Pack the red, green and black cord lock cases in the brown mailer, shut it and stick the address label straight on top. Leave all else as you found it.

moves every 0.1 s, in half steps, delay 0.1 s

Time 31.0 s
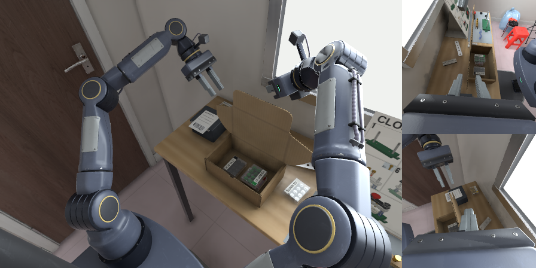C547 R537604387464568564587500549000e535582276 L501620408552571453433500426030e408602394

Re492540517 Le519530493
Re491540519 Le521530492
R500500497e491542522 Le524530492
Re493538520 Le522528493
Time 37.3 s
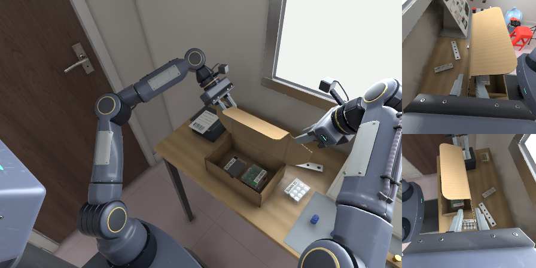C547 R556624354463583541573499569028e538597266 L514639396552570452432500427026e414617393

R521546489493490493500 L485500511507500507500
R501546501496494496500 L478502515512500511500
R491544508 L473500521514500515500
R485538511 L470500524514500515500
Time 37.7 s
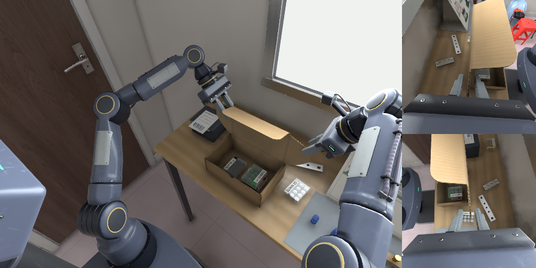C547 R560634353463587534568500573028e540600268 L510639399547577457432501427026e414615392

R488526508 L473502524514500515500
R492516506 L476500521512500513500
L482500514510500509500
R497502500 L488500508506500505500
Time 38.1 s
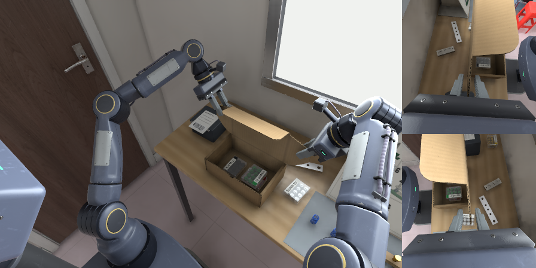C547 R558640355464587534568500573028e541600268 L505640404539585464432500427026e415612390

hold
L497498500501500501500
hold
hold
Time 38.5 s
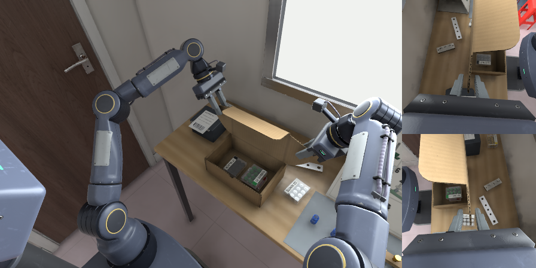C547 R558640355464587534568500573028e541600267 L504640405537586466432500427026e416611389

R499498499500500500472 L499498499500500500474
hold
hold
hold
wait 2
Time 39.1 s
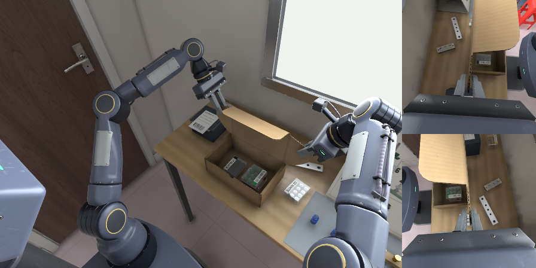C547 R558640355464587534568500573004e541600268 L504640405537586466432500427008e416611389

hold
hold
R497498497500502500500 L497500497500498500500
R496498496500508500500 L496500496500492500500
R494498495500518500500 L494500495500482500500
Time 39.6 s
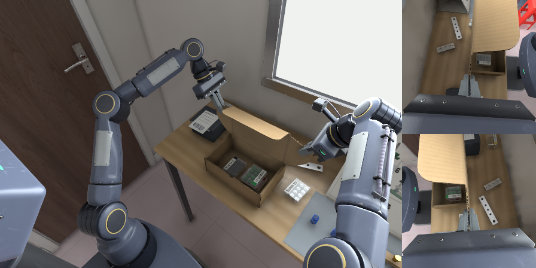C547 R558640355464587535568499573002e541600267 L504640405537586466432500426002e415611389

R491498495500532500500 L492500491500468500500
R487498494500542500500 L489500488500456500500e449474482
R483498492500548500500 L489500485500450500500e450466472
R480498493499552501500 L492500482500448500500
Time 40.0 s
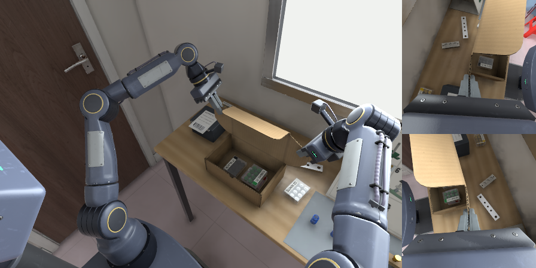C547 R556640354472587542582499557002e536595260 L503640403544586475450500413002e407606386

R480500493499554501500 L493500481499446501500
R478498494500554500500 L495500479500446503500
R479498497499552499500 L496500480500448503500
R480498498497552500500 L499500480500448503500
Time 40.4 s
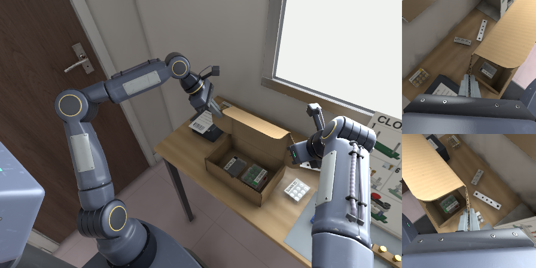C547 R553640353490586550598500520002e526587252 L501640400551586494489500401002e398596376

R479498500499552501500 L502500480499448501500
R479500500500552500500 L503500479500448500500
R479498503500552500500 L505500480500448500500
R481498507500552500500 L505500480499448501500
